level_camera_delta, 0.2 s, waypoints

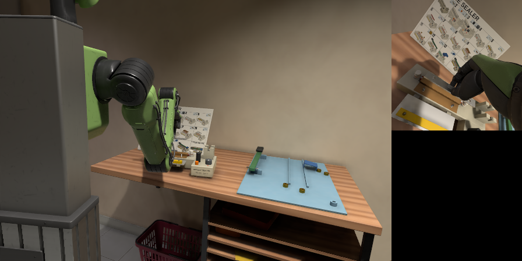R -106 251 1135, 2 100 2, 18 -3 98, 0, tips 15 39 124, 24 54 125, 7 54 125, -10 43 56. Base. Camera 1235, 1 20 98, 100 -4 0

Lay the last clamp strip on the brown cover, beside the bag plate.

R499527501501499500500t501510497i499495498m499494497r500500500 B500500500
